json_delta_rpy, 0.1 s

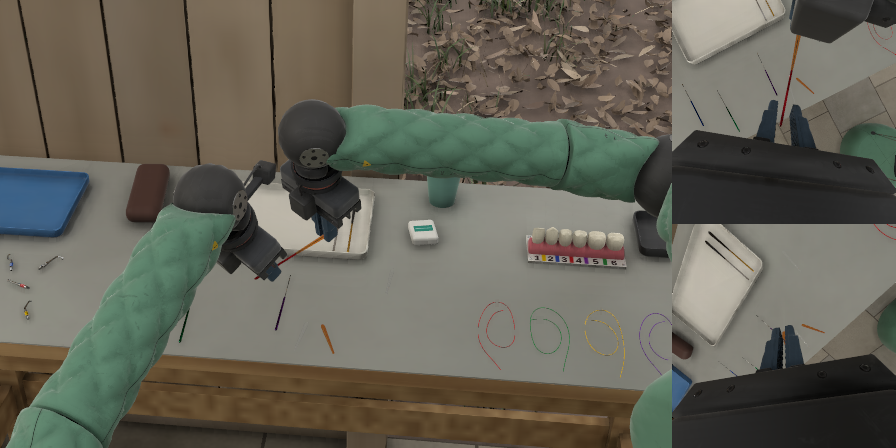R 810 -381 169, 12 -28 -95, -99 6 -14, 6. L 819 -261 169, 9 -51 -85, -99 7 -14, 18. Camera 27 538 1069, 51 -62 -59, -77 -64 0

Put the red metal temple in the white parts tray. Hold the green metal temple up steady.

{"right": {"position": {"x": 0.3, "y": -5.1, "z": -1.9}, "grip": 0.00}, "left": {"position": {"x": 0.3, "y": 3.4, "z": 3.1}, "rotation": {"roll": 0.2, "pitch": 0.5, "yaw": 0.5}}}
